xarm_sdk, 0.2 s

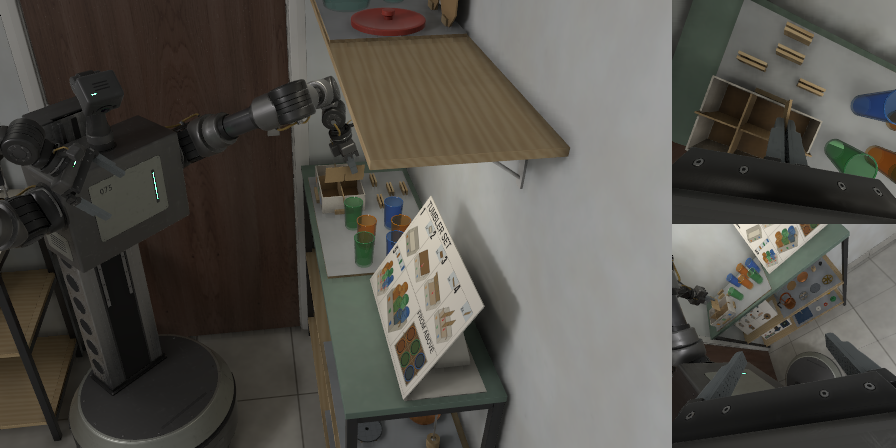R 290 -134 1203, 36 58 -73, 55 -77 -34, 110. L 364 645 945, 16 26 -95, 84 -54 -1, 2. Base. Camera 1446 -754 1964, -52 63 -57, 77 64 0
right.set_servo_cartesian([290.0, -134.0, 1202.8, -155.1, -36.4, 20.1])
right.set_gripper_position(850)
left.set_servo_cartesian([364.2, 644.6, 944.8, -179.6, -17.9, 57.3])
left.set_gripper_position(17)
base.move(0.0, 0.0, 0.0)

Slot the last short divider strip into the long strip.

right.set_servo_cartesian([289.9, -134.1, 1202.8, -155.1, -36.4, 20.1])
left.set_servo_cartesian([357.6, 638.6, 943.7, -180.0, -17.3, 49.9])
left.set_gripper_position(1)
base.move(-0.1, 0.0, 0.0)
